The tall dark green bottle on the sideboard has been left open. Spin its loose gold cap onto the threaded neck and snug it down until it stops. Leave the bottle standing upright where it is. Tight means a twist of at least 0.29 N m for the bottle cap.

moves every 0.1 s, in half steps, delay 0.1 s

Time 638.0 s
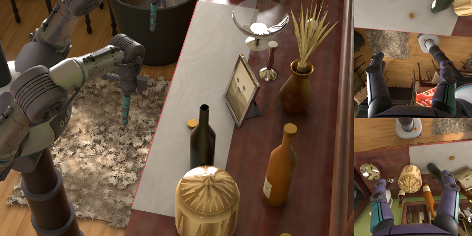C550 R473757472500600500522500597083t500450596i508549597m492549597e434704433 L487749543500600500477500403083t500550596i508451597m492451597e446700505

hold
R500504500 L500504500
R500516500e500518500 L500516500e500518500
R500532500e500536500 L500534500e500536500
R498546499e500544500 L500546500e500546500
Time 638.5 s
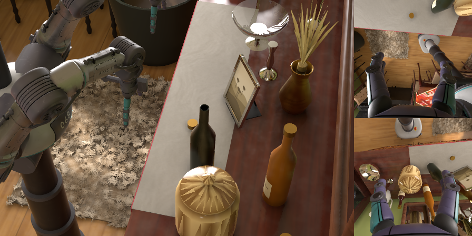C550 R473759472500600500522500597083t500450596i508549597m492549597e434705433 L487751543500600500477500403083t500550596i508451597m492451597e447701505

R498554499e503544500 L498554499e501544498
R500548500e502542501 L498548499e500542500
R500542500e500542500 L500542500e500542500
R500542500e500542500 L499540502e500542500
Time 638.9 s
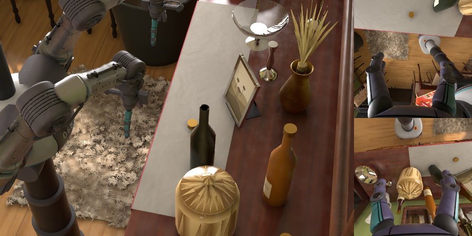C550 R473770472500600500522500597083t500450596i508549597m492549597e434714433 L487762543500600500477500403083t500550596i508451597m492451597e447711505

R499540502e500542500 L499540502e500542500
R499536502e500542500 L500536500e500542500
R500526500e497540500 L500528500e497540500
R498512499
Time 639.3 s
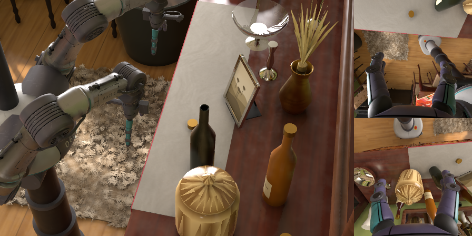C550 R473778472500600500522500597083t500450596i508549597m492549597e434723433 L487770543500600500477500403083t500550596i508451597m492451597e447720505

R498502499 L498502499
hold
R500502500
hold
hold
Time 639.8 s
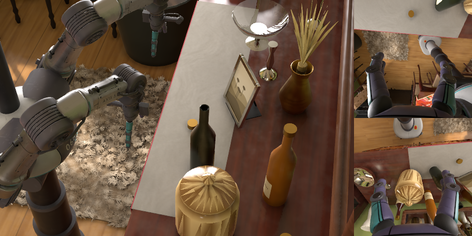C550 R473779472500600500522500597083t500450596i508549597m492549597e434726433 L487771543500600500477500403083t500550596i508451597m492451597e446722505

R502504501500506503500 L503506500
R505508504502514507500 L507512501500498497500
R509512507504522514500 L510520500499498494500
R513516510506530518500 L513528500498498493500
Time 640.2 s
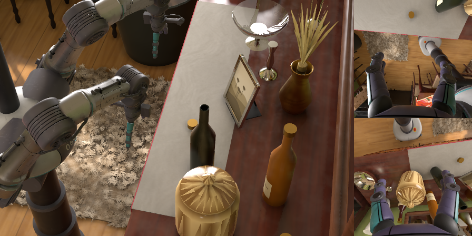C550 R473780472496600501529500596083t500450596i508549597m492549597e435727433 L488773543502600500478500402083t500550596i508451597m492451597e447723505

R516522512510540523500 L517538501497496490500
R519528515514548527500 L522544502497494488500
R522532517519556528500 L524552502498494486500
R523534519524562527500 L526558503498494486500
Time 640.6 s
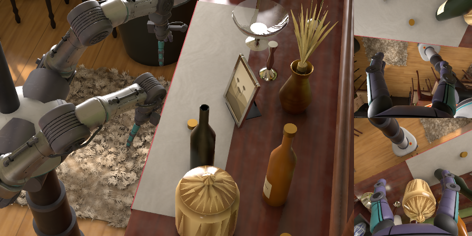C550 R477785475481597513557500582083t500450596i508549597m492549597e441733435 L492781543509600498481500402083t500550596i508451597m492451597e449724506

R523536519530564526500 L526562500497494485500
R523538516533564523500 L526562500497492485500
R523540516535564520500 L523562500497492485500
R520540516536564516500 L523562500500494484500
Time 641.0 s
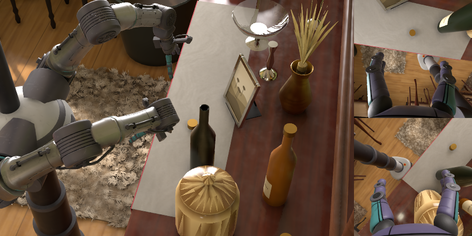C550 R482793480477587544588500547083t500450596i508549597m492549597e448740431 L498795543520598497486500401083t500550596i508451597m492451597e454726510

R520540516538564510500 L523562500500494484500
R519538515539564506500 L520562501500494484500
R519540515540564501500 L520564501498494483500e522518546
R518542517539564496500 L520564501498494483500e521522557
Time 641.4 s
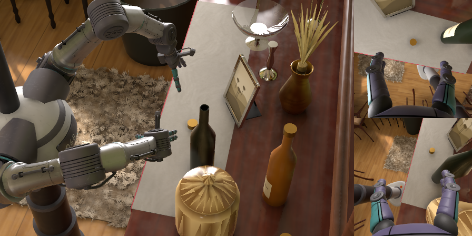C550 R486801484499568573600500501083t500450596i508549597m492549597e450745420 L503808543531595497490501400083t500550596i508451597m492451597e458729517

R518542517539564490500 L518566499498494486500e513526580
R516542515538564487500 L517566498498494486500
R517542514535564485500 L514564498498494486500
R517542514532564479500e497660485 L512562497498494486500e477582651
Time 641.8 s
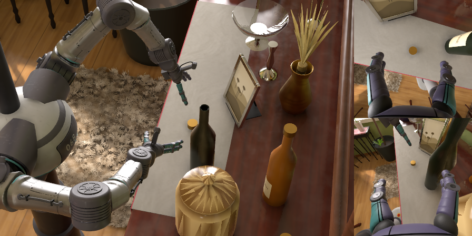C550 R491810487539544580590500456083t500450596i508549597m492549597e454764408 L507822543541591498495500400083t500550596i508451597m492451597e461735534

R516542512529562477500 L514560498500494484500e480598622
R514540511526560474500 L514558501501492483500
R514538508522554476500 L510552500501492486500
R509534507519548477500 L507546501500494490500
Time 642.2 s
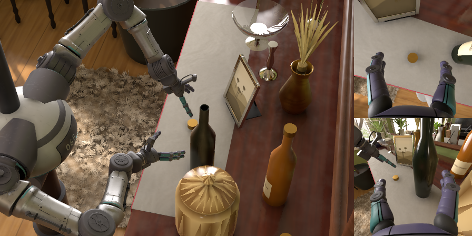C550 R495819490577520561562500422083t500450596i508549597m492549597e451795409 L510835543551586500500500400083t500550596i508451597m492451597e458753559

R508528506512540479500 L506538499499496492500
R506522505508530483500 L504532498499498492500
R505516504506522487500 L503522500501498493500
R500512503503516490500 L500514500
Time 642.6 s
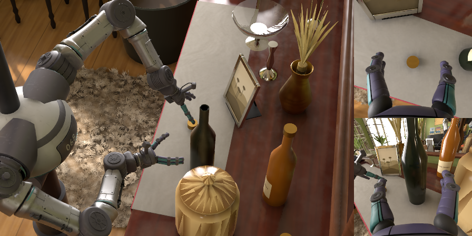C550 R497824490592504539539500408083t500450596i508549597m492549597e446810420 L512843543556583501503500400083t500550596i508451597m492451597e458765563

L498508499
hold
hold
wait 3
R513498506 L501508498t500496500i500504500m500504500
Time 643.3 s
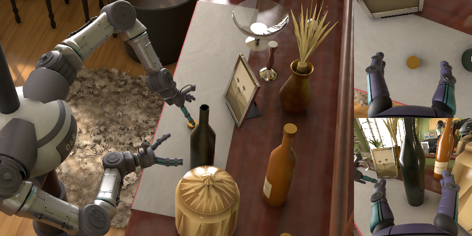C550 R497825491594500534534500406083t500450596i508549597m492549597e445812423 L512844543557582502503500400083t500550596i508451597m492451597e458767564

R527496511 L500518497t500493500i500507500m500507500
R542496518 L500528497t500490500i500510500m500510500
R554496522 L498536496t500489500i500510500m500510500
R560498525 L498540496t500490500i500511500m500511500
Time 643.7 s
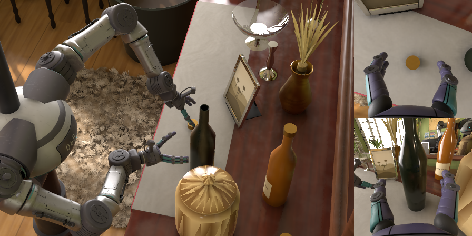C550 R502824493594500534534500406083t500450596i508549597m492549597e447810427 L512848542557582502503500400075t500544596i508457597m492457597e459770563

R558498523 L498538499t500492500i500511500m500511500
R551498520 L500534500i500504500m500504500
R542498515 L500528500t500495500i500504500m500504500
R530498511 L498518499t500499500
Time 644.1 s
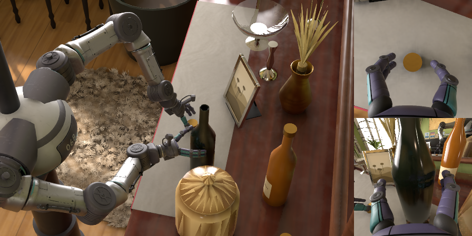C550 R514824498594500534534500406083t500450596i508549597m492549597e449807437 L512856542557582502503500400053t500533596i508469597m492469597e462775561

R518500507 L498512499t500490500i500513499m500513499
R508500503 Lt500502500i500502500m500502500
Lt500500499
Lt500501499
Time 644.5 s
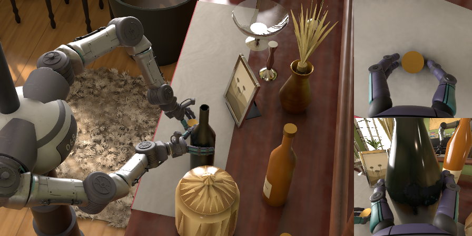C550 R519824500594500534534500406083t500450596i508549597m492549597e449805442 L511859542557582502503500400042t500528597i508476597m492474597e462778560

hold
R500500500t500502500i500498500m500498500 Lt500499500i500502500m500502500
R502500501t500505500i500495500m500495500 Lt500497500i500505500m500505500
Lt500495500
R503498500t500504500i500496500m500496500 Lt500495500i500505500m500505500
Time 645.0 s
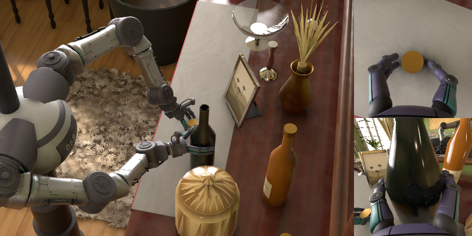C550 R519824500594500534534500406083t500452596i508547597m492547597e449805442 L512859542557582502503500400044t500529596i508474597m492473597e462778560

R504498501t500504500i500496500m500496500 Lt500495500i500505500m500505500
R504500501t500504500i500496500m500496500 Lt500495500i500505500m500505500
Ri500496500m500496500 Lt500495500i500505500m500505500
Rt500503500i500496500m500496500 Lt500495500i500506500m500505500
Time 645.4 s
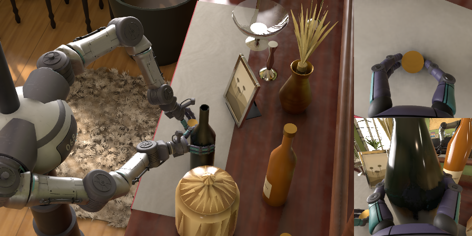C550 R520824500594500534534500406073t500458596i508541597m492541597e448804443 L511859542557582502503500400034t500523596i508479597m492475597e462778560

R502500501i500496500m500496500 L500498500t500495500i500506500
Rt500503500i500496500m500496500 L500490500498498499500t500501500i500501499m500505500
Rt500503500i500496500m500496500 L500476500t500501500m500505500
Rt500503500i500501500m500501500 L498456499500498500500m500505500
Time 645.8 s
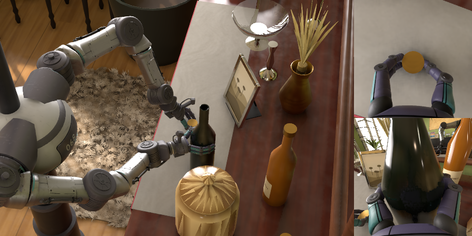C550 R520824500594500534534500406066t500461596i508538597m492538597e448804444 L512858542557582502503500400029t500520596i508481598m492479597e462777560

Rt500503500 L498438496500496500500m500505500
Rt500505501i500494501m500494501 L499418494500494500500m500505500
Rt500520499i500481500m500481500 L499404492t500492498i500505499m500505498
Rt500534493i500470497m500470497 L496394486500494500500t500478492i500515496m500514495
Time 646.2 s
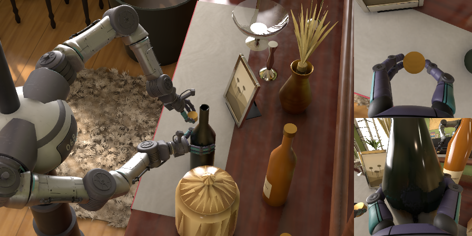C550 R520824500594500534534500406064t500464596i508539597m492539597e448804444 L511846541557582503506500400029t500522596i508481596m492483597e459768563

Rt500537489i500469495m500469495 L494388482500494500500t500468483i500523490m500523489e467434507
Rt500537489i500469495m500469495 L495384478500494500500t500468481i500525488m500526487e468432498
L494386472500494500500t500469481i500526488m500528486e472430488
Ri500469495m500469495 L493388464500492500500i500526487e477430477
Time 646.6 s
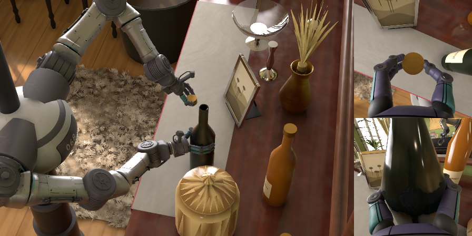C550 R520824500594500534534500406058t500466596i508535597m492535597e448804444 L511825538557582505510500400024t500518595i508483596m492483597e452754564

L494392457500494500500e481432469
L494396447500494500500t500472484i500524489m500526487e486436460
L494404437500494500500t500478490i500519492m500521491e492442453
L496418428500494500500e502450446
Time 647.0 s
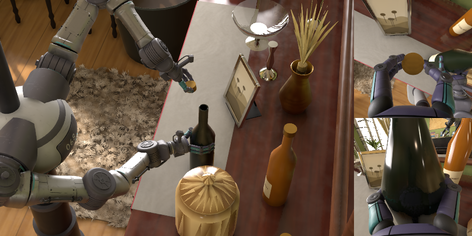C550 R520824500594500534534500406058t500466596i508536597m492536597e448804444 L509799529557582508515500401023t500518595i508483596m492483597e448740558

L500436420500494500500
R498502499 L503460423500494500500
L504480434500496500500
L503492451
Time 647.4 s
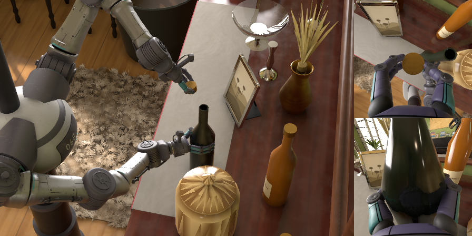C550 R520824500594500534534500406058t500466596i508535597m492535597e448804444 L509786513556582511519500402024t500518595i508483596m492483597e449730546

L503498467500498500500
L502502484
hold
L500500500
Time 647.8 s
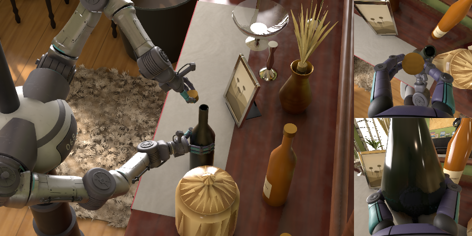C550 R520824500594500534534500406058t500466596i508535597m492535597e448804444 L510785505556582512521500402024t500518595i508483596m492483597e452728539

hold
hold
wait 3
L509498492500500503500
L518498484501500508500
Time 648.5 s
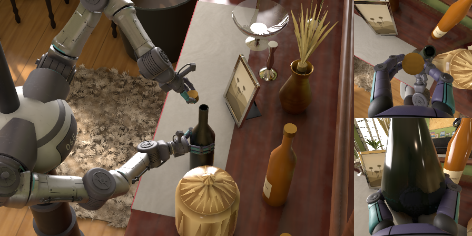C550 R520824500594500534534500406058t500466596i508535597m492535597e448804444 L510785505556582512521500402024t500518595i508483596m492483597e452728539

L526500477501500511500
L531500474501500511500
L526502477501500511500
L518504484501500508500
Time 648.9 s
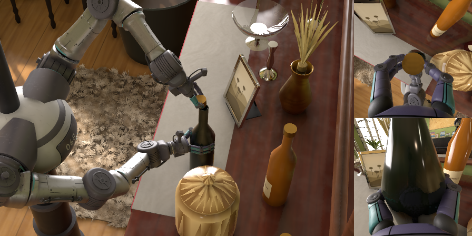C550 R520824500594500534534500406058t500466596i508535597m492535597e448804444 L516785500549586513521503402024t500518595i508483596m492483597e457730534

L509506492
L501506498
L497506500
L500504500
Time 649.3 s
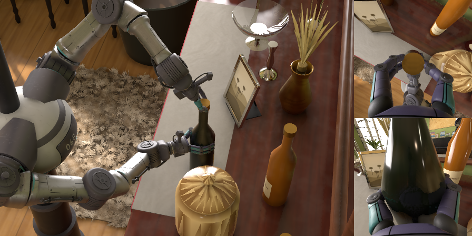C550 R520824500594500534534500406058t500466596i508535597m492535597e448804444 L517786499547587513521503402024t500518595i508483596m492483597e460732531

L500504500
L500504500
hold
hold
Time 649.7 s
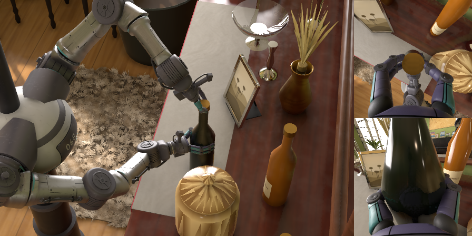C550 R520824500594500534534500406058t500466596i508535597m492535597e448804444 L517787499547587513521503402024t500518595i508483596m492483597e460732531

hold
L500502500
L500506500
L500508500
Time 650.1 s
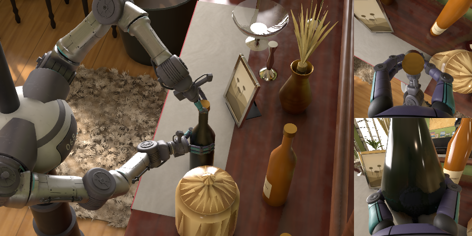C550 R520824500594500534534500406058t500466596i508535597m492535597e448804444 L517788499547587513521503402024t500518595i508483596m492483597e460732531

L498506499
L498506499
L500506500t500476490i500521491m500523490
L500506500
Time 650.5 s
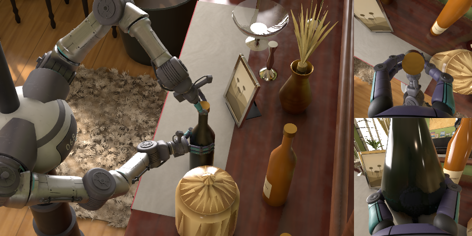C550 R520824500594500534534500406058t500466596i508535597m492535597e448804444 L517789499547587513521503402024t500519595i508483596m492483596e461733531

L500508500t500473487i500523489m500525488
Lt500471484i500525487m500527486
Lt500470483i500526487m500528486
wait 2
L502506501499516502500
L502504501499532502500
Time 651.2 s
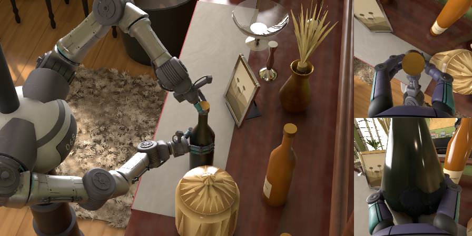C550 R520824500594500534534500406058t500466596i508535597m492535597e448804444 L517789499547587512520503402023t500518595i508484596m492484596e461733531

L500504503502538501500
L500504500503538500500
L500504500501524498500
L500504500500510500500
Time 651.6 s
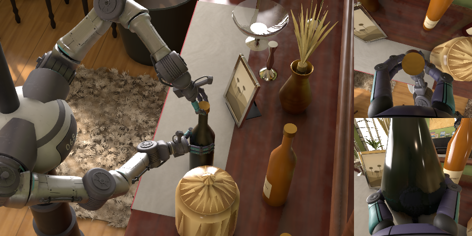C550 R520824500594500534534500406058t500466596i508535597m492536597e448804444 L517789499548587500494503400023t500518595i508484596m492484596e460735537

hold
hold
L500504500500510500500
L500504500500520500500
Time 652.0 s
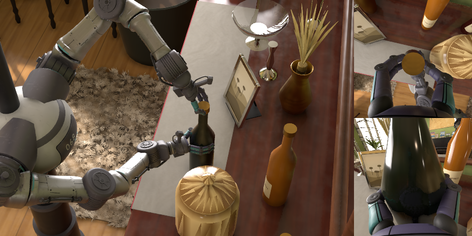C550 R520824500594500534534500406058t500466596i508535597m492535597e448804444 L517789499548588498491503400023t500518595i508484596m492484596e460735538

L502504501500534500500
L502504501500548500500
L502504501500558500500
L502504501501562498500
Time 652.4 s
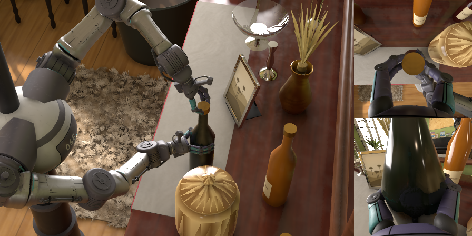C550 R520824500594500534534500406058t500466596i508536597m492536597e448804444 L517789499546588485464503407023t500518595i508484596m492484596e460738543

L502504501501564498500
L502502501500564500500
L502502501500566500500i500526486
L502502501500566500500
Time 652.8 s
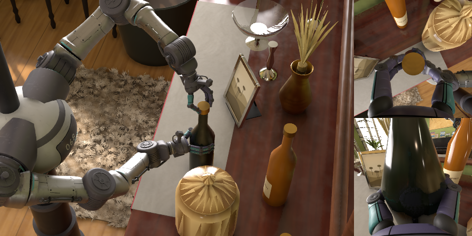C550 R520824500594500534534500406058t500466596i508536597m492536597e448804444 L517789499535588466427503432023t500518595i508484596m492484596e461746550

L503502500500564500500
L503502500500564500500
L503502500498566499500
L503502500498566499500
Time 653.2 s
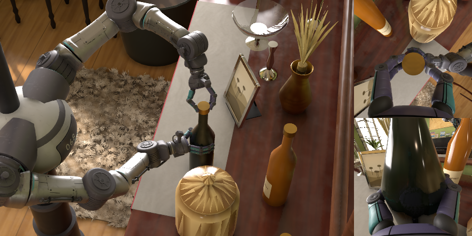C550 R520824500594500534534500406058t500466596i508535597m492536597e448804444 L517789499515588455404503473023t500518595i508484596m492484596e465752551

L503500500500564500500
L501500498500564500500
L501500498498560499500
L502500497498554499500e524522460
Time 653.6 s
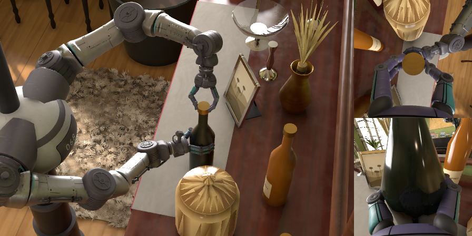C550 R520824500594500534534500406058t500466596i508535597m492536597e448804444 L518790499493588452402503519023t500518595i508484596m492484596e470756545

L501500496500542497500e524540470
L500500497501528498500e524554476
L502500501500512500500
hold
